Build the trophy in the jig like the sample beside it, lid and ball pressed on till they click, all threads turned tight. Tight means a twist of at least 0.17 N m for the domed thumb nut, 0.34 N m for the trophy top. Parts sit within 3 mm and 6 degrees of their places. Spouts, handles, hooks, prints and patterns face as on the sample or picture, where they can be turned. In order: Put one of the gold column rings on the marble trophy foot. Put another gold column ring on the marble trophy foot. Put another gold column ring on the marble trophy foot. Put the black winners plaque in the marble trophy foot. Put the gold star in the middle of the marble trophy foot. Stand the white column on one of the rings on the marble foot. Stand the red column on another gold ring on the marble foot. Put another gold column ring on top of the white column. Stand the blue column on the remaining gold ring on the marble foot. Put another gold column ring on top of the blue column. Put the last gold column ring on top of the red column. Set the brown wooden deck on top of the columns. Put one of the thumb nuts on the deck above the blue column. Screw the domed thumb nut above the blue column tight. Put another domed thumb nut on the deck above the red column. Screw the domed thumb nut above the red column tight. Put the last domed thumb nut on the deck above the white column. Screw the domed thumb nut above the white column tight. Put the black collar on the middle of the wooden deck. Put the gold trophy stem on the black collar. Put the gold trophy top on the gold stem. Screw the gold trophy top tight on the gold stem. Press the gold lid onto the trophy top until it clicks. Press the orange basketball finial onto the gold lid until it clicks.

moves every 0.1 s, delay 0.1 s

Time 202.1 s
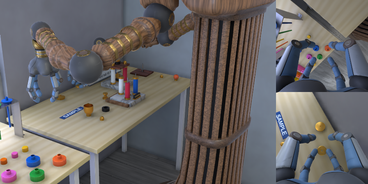C522 R412701776448579467508543590061t500458679i542500679m497539679r461503679e552632790 L407657612500600500563500578069t500545679i544500679m500456679r456500679e466596526

R547478480499492500500e537507513
R547478480499491499500e535505511
R548478480499491499500e533503510
R548478481499491499500e533502509
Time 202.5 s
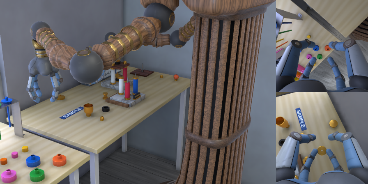C522 R435690767453579461496542590061t500458679i542500679m497539679r461503679e575636798 L407657612500600500563500578069t500545679i544500679m500456679r456500679e466596526

R547478481499492499500e531502507
R547478480499492499500e530501506
R547478480499491499500e529500505
R547478481499491499500e528498505
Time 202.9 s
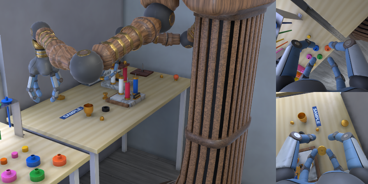C522 R455681758457579456486542590061t500458679i542500679m497539679r461503679e591637800 L407657612500600500563500578069t500545679i544500679m500456679r456500679e466596526

R547479480498491499500e528497505
R547478481498491499500
R546480481499492499500
R544483482500492499500
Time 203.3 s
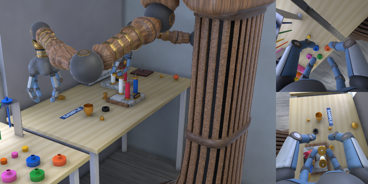C522 R475671750463579451476543587061t500458679i542500679m497539679r461503679e604637802 L407657612500600500563500578069t500545679i544500679m500456679r456500679e466596526

R535492485499493499500e520498501
R525501490499495499500
R514509495
R506512498
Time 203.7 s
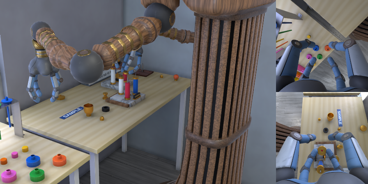C522 R489669744467579448469543585061t500458679i542500679m497539679r461503679e612637801 L407657612500600500563500578069t500545679i544500679m500456679r456500679e466596526

R502508500
hold
hold
hold
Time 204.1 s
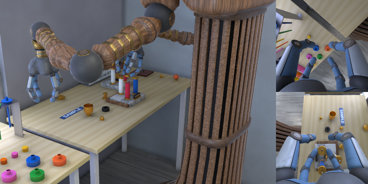C522 R489672744468579448469543585061t500458679i542500679m497539679r461503679e613638800 L407657612500600500563500578069t500545679i544500679m500456679r456500679e466596526

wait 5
R501500500
hold
hold
R502500500
hold
hold
R501501500
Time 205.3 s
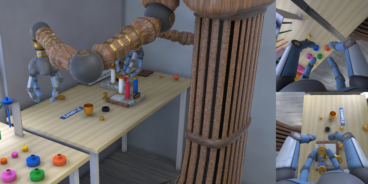C522 R489672744468579448469543585061t500458679i542500679m497539679r461503679e613638800 L407657612500600500563500578069t500545679i544500679m500456679r456500679e466596526

R501502500501500499500
R501504500
R501505500501499499500
R501505500
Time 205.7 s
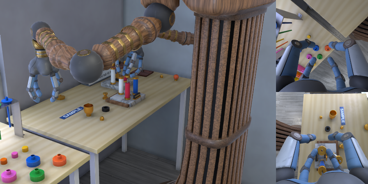C522 R489674744468580449470543585061t500458679i542500679m497539679r461503679e612638800 L407657612500600500563500578069t500545679i544500679m500456679r456500679e466596526

R501505501501500500500
R502504501
hold
R501500500
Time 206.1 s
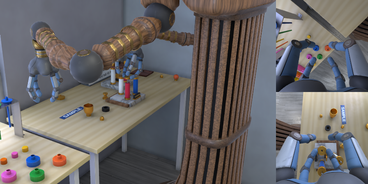C522 R489676744469580449469542585061t500458679i542500679m497539679r461503679e612639800 L407657612500600500563500578069t500545679i544500679m500456679r456500679e466596526

hold
hold
R502503500
R502507500
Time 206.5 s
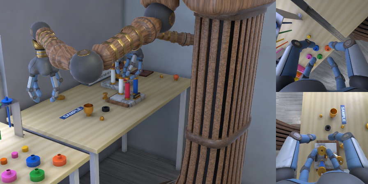C522 R489676744469581449469542585061t500458679i542500679m497539679r461503679e612639800 L407657612500600500563500578069t500545679i544500679m500456679r456500679e466596526

R501509500
R501510500
R501510500
R501508500
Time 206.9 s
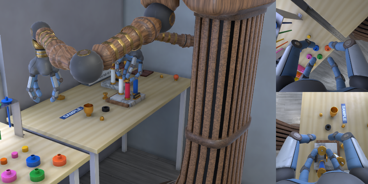C522 R489681744469580449469542585061t500458679i542500679m497539679r461503679e612641798 L407657612500600500563500578069t500545679i544500679m500456679r456500679e466596526

R501504500
R502501500
hold
hold
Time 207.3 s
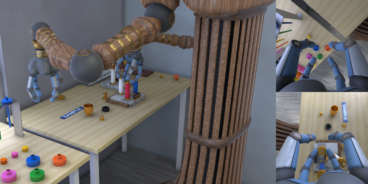C522 R489683744469580449469542585061t500458679i542500679m497539679r461503679e613642797 L407657612500600500563500578069t500545679i544500679m500456679r456500679e466596526

Rm500503500r496500500
Rm500506500r494500500
Rm500507500r493500500
Rr496500500
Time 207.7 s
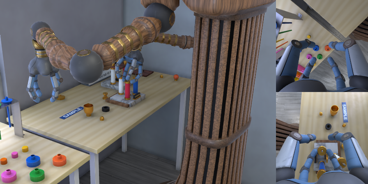C522 R489683744469581449469542585065t500458679i542500679m497543679r457503679e613641797 L407657612500600500563500578069t500545679i544500679m500456679r456500679e466596526

Rm501500500r501499500
Rm502497500r503498500
Rm503497500r503498500
Rm502498500
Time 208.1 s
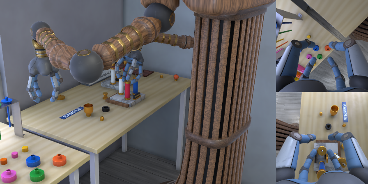C522 R489683744469581449469542585065t500458679i542500679m499543679r456501679e613641797 L407657612500600500563500578069t500545679i544500679m500456679r456500679e466596526

Rr501499500
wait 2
R501493500
R501486501e497493506
R502480502e496489509
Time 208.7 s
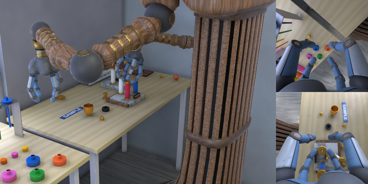C522 R489681744469580449469542585065t500458679i542500679m500543679r457500679e612640799 L407657612500600500563500578069t500545679i544500679m500456679r456500679e466596526

R503478505500498500500
R507482514501493499500
R511488524502489498500
R515494534503485498500
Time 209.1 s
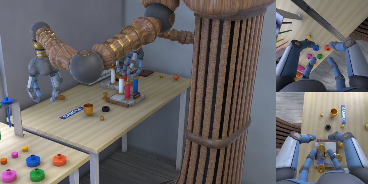C522 R491673748473582449464541584065t500458679i542500679m500542679r457500679e611633804 L407657612500600500563500578069t500545679i544500679m500456679r456500679e466596526

R518498541504482498500
R520501546505480497500e493471517
R521502548505479497500e491470517
R521502549506478498500e491473514
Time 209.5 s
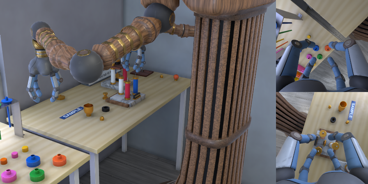C522 R499672767490585449443538573065t500458679i542500679m500542679r457500679e609622810 L407657612500600500563500578069t500545679i544500679m500456679r456500679e466596526

R521501548506478498500e491475512
R521501548506479498500e491475511
R521502548507479499500e492476510
R521502549507478500500e494477509
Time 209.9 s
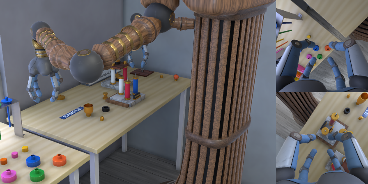C522 R508673788507589455423534554065t500458679i542500679m500542679r457500679e607612815 L407657612500600500563500578069t500545679i544500679m500456679r456500679e466596526

R520502549507478500500e494478508
R517503550507478500500e493479507
R514503551507478501500e491479507
R511502551507478502500
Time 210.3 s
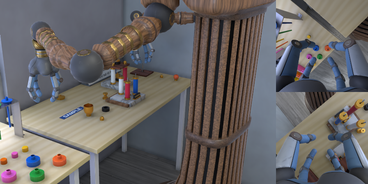C522 R516675810519593468409529529065t500458679i542500679m500542679r457500679e605603818 L407657612500600500563500578069t500545679i544500679m500456679r456500679e466596526

R508502552507478502500
R504502553507478502500
R501502553507478503500e487483504
R500502552507478504500e491485503
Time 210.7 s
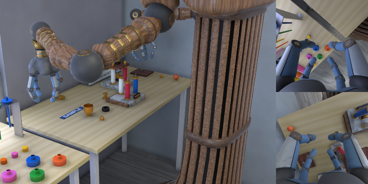C522 R518675834524596483403524499065t500458679i542500679m500542679r457500679e602596820 L407657612500600500563500578069t500545679i544500679m500456679r456500679e466596526

R499502552506478504500e490488502
R499503553506478505500e490491502
R499503553506478505500e492493501
R499502553505478506500e491496501
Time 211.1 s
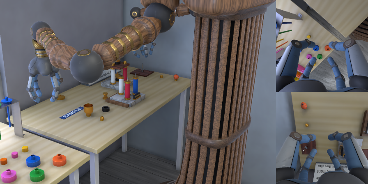C522 R517677857521598497407519469065t500458679i542500679m500542679r457500679e598592821 L407657612500600500563500578069t500545679i544500679m500456679r456500679e466596526

R499502553504479506500e491497500
R499504551504479506500e490500499
R499507548504480506500e487503499
R500517539504484505500
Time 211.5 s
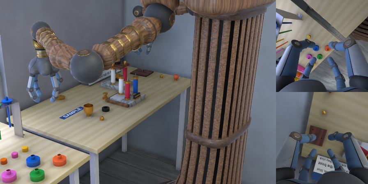C522 R516678877514599505418514444065t500458679i542500679m500542679r457500679e595591820 L407657612500600500563500578069t500545679i544500679m500456679r456500679e466596526

R500527528503489504500
R500534516502493502500
R500535508502496501500
R501528503
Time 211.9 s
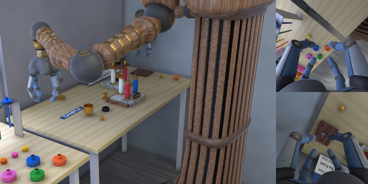C522 R515690891507599509429511430065t500458679i542500679m500542679r457500679e588598818 L407657612500600500563500578069t500545679i544500679m500456679r456500679e466596526

R501519500
R501509499
hold
hold
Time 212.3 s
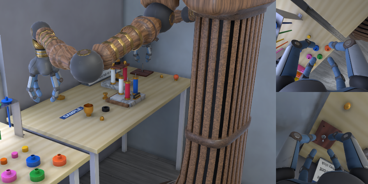C522 R515697891507599510430512430065t500458679i542500679m500542679r457500679e587601817 L407657612500600500563500578069t500545679i544500679m500456679r456500679e466596526

hold
R501500500
hold
hold
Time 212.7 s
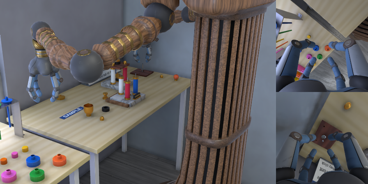C522 R515697891507599510430512430065t500458679i542500679m500542679r457500679e587601817 L407657612500600500563500578069t500545679i544500679m500456679r456500679e466596526

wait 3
R501499499
hold
R501499499
hold
hold
R501502499t500503500i497500500m500498500r503500500
R501505499t500509500i491500500m500492500r509500500
R501507499t500513500i488500500m500489500r513500500
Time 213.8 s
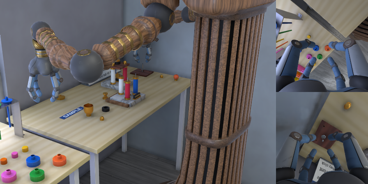C522 R515697891507599510430512430063t500459679i541500679m500542679r458500679e587601817 L407657612500600500563500578069t500545679i544500679m500456679r456500679e466596526

R501507500t500513500i487500500m500488500r513500500
R501508499t500506500i494500500m500489500r506500500e493502498
R501508499t500504500i494500500m500495500r506500500
R501507500t500501499i498500499m500499499r502500499
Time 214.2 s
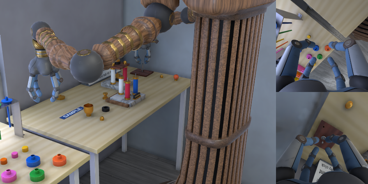C522 R515701891507599510430512430035t500473679i528500679m500528679r471500679e585603816 L407657612500600500563500578069t500545679i544500679m500456679r456500679e466596526

R501507499t500505498i493500497m500495498r508500497
R501508499t500501500i499500500m500498500r502500500
R502508499
R502508499
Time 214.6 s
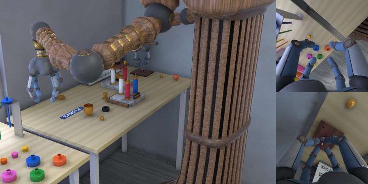C522 R515705891507599510430512430029t500476678i524500678m500525678r476500678e584605815 L407657612500600500563500578069t500545679i544500679m500456679r456500679e466596526

R502507500
R501507500
R501508499
R501508499
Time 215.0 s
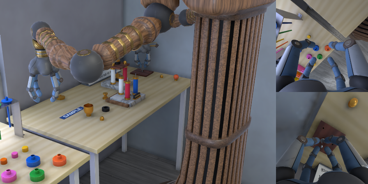C522 R515709891507599510430512430030t500475679i525500679m500526679r475500679e582607814 L407657612500600500563500578069t500545679i544500679m500456679r456500679e466596526

R501508499
R501507499
R501507499
R501507499
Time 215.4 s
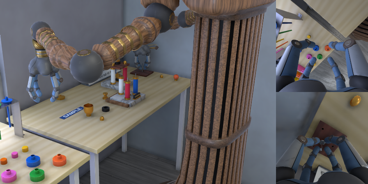C522 R515712891507599510430512430030t500475679i525500679m500526679r475500679e580609813 L407657612500600500563500578069t500545679i544500679m500456679r456500679e466596526

R502508499
R502507500
R501506499
hold
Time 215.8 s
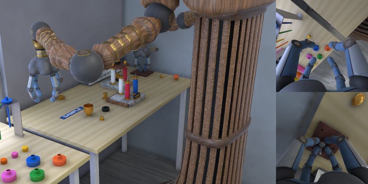C522 R515716891507599510430512430030t500475679i525500679m500526679r475500679e578611812 L407657612500600500563500578069t500545679i544500679m500456679r456500679e466596526

R501500499
hold
Rm501500501
Rt500503500i497500500m501498501r504500500
Rt500505500i495500500m500496501r506500500
Rt500505500i494500500m500495500r506500500
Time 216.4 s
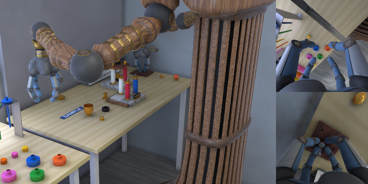C522 R515716891507599510430512430027t500477679i524500679m500524679r477500680e578611812 L407657612500600500563500578069t500545679i544500679m500456679r456500679e466596526

Rt500505500i494500500m500495500r506500500
Rt500504498i494500497m500495497r507500497
Rt500511493i484500490m500485491r517500489
Rt500516490i478500485m500478486r524500484
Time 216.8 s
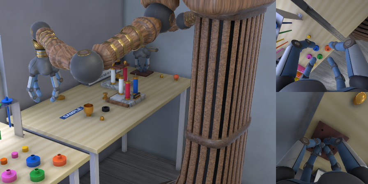C522 R515716891507599510430512430019t500481680i519500680m500520679r481500680e578611812 L407657612500600500563500578069t500545679i544500679m500456679r456500679e466596526

R501493499t500514492i480500488m500481489r521499487
R501484499t500516490i476500485m500477486r525499484
R501471500t500519488i472500481m500473482r529499480e509484507
R501460498500501501500t500521487i470500479m500470480r532500478e514479510
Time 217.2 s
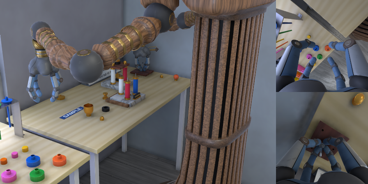C522 R515713891507599510430512430016t500482678i518500678m500518677r482500678e582608814 L407657612500600500563500578069t500545679i544500679m500456679r456500679e466596526

R502452494500502501500i470499479e520477511
R503452487499504500500e520477510
R503461476499508500500m500470479
R503470465499512500500
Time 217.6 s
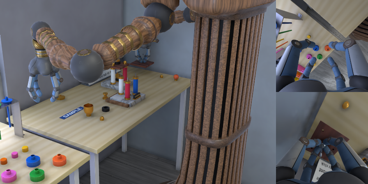C522 R516694887507599511426512433016t500483677i518500677m500518677r483500678e595598819 L407657612500600500563500578069t500545679i544500679m500456679r456500679e466596526

R504480456499515500500
R504487450499517500500e522498501
R504490448499518500500e519500500
R504490448499518500500e516503499
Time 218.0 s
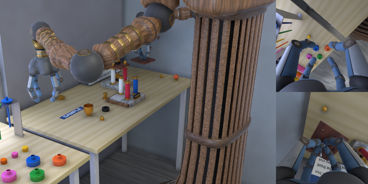C522 R517686868509599510413512452015t500483677i518500677m500518677r483500678e607597820 L407657612500600500563500578069t500545679i544500679m500456679r456500679e466596526

R504490448498517500500e514505498
R504490448498517500500e511505498
R503490448498518500500e508505498
R501491449498518500500
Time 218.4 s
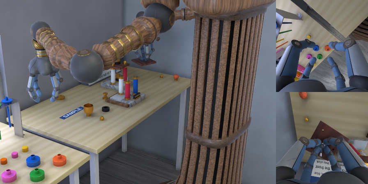C522 R519682845510599507404512476015t500483677i518500677m500518677r483500678e614598819 L407657612500600500563500578069t500545679i544500679m500456679r456500679e466596526

R498490449498518500500
R495490449499518500500
R492490449499518500500e489510498
R489490450499518500500e485508499
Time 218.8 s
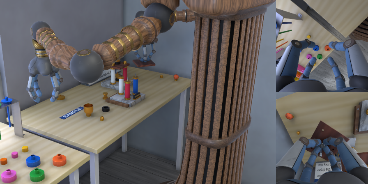C522 R518678823511599504401511503015t500483677i518500677m500518677r483500678e614603818 L407657612500600500563500578069t500545679i544500679m500456679r456500679e466596526

R485490451499518500500e480509499
R483490451498517500500e475508499
R481490452498517500500e472493503
R480490453499517500500e469490503
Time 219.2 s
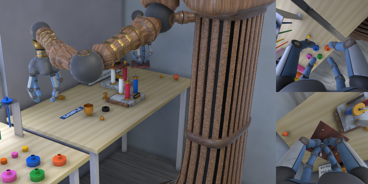C522 R511674802512599500405511529015t500483677i518500677m500518677r483500678e605603818 L407657612500600500563500578069t500545679i544500679m500456679r456500679e466596526

R479490454499518500500e468500499
R479489454499518500500e467508496
R479490454499517500500e466498498
R479490455499516501500e465488499
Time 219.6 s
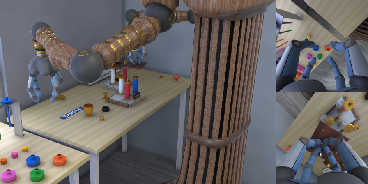C522 R502670782512599496416512553015t500483677i518500677m500518677r483500678e591603817 L407657612500600500563500578069t500545679i544500679m500456679r456500679e466596526

R481492459500516501500e468493497
R484496464500514501500e472503494
R489503472499510501500e479509493
R493508482499507500500e487510494
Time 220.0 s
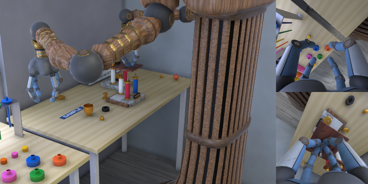C522 R493668764510599494430511571015t500483677i518500677m500518677r483500678e579603815 L407657612500600500563500578069t500545679i544500679m500456679r456500679e466596526

R497512491e494509496
R500511497500501501500
R502507500t500520487i471498480m501470480r532500477
R502501501
